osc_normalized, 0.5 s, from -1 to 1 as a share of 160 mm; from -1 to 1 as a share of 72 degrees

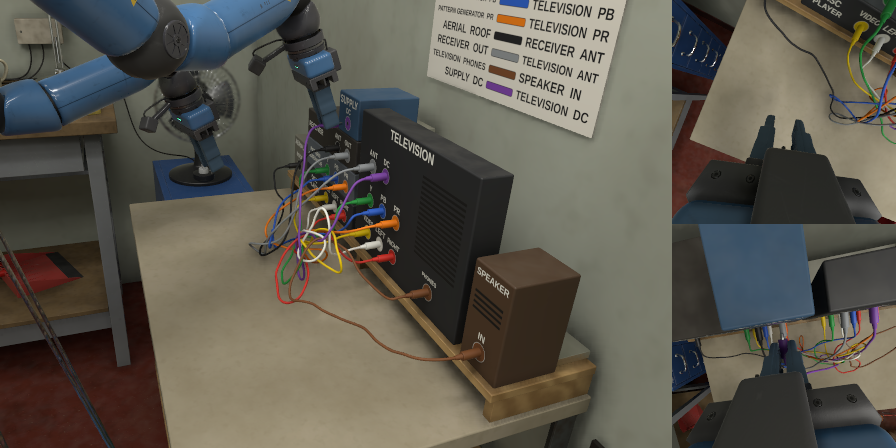R 609 178 1051, 35 0 -94, 0 -100 0, 12. L 428 338 933, 33 8 -94, 25 -97 0, 27. Base. Camera 236 -730 1308, 36 83 -43, 92 -38 5

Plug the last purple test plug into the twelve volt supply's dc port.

[0.169, 0.029, -0.015, 0.003, 0.012, -0.001, 1.00, 0.000, 0.000, 0.000, 0.000, 0.000, 0.000, 0.43, -0.003, 0.000, 0.000]
